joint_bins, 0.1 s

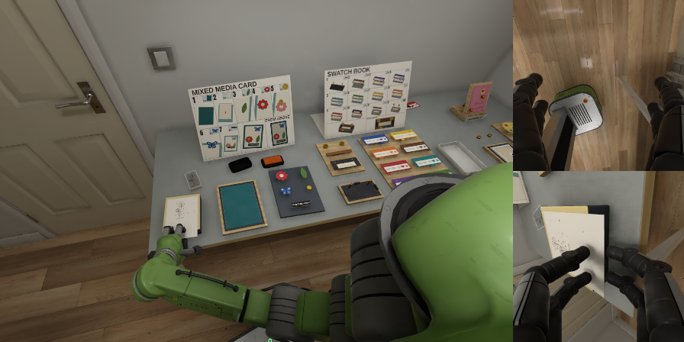R joints -50 -4 25 77 109 96 40, 501 48 845, 67 -22 -71, -67 22 -71, 18, tips 18 -17 146, 18 17 146, -18 17 146, -18 -17 147. L joints 49 -20 87 49 125 145 -128, 363 511 985, 8 3 -100, 93 -37 6, 126, tips 18 74 147, 18 -74 147, -18 -74 147, -18 74 147. Torso joints 742. Base. Head -27 51. Camera 100 -32 1583, 56 -29 -78, -45 -89 0

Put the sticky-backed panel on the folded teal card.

128 128 128 128 128 128 128 37 128 128 128 128 128 128 128 128 128 128 128 128 128 128 128 128 128 128 128 255 128 128 128 128 128 128 128 128 128 128 128 128 128 128 128 128 128 128
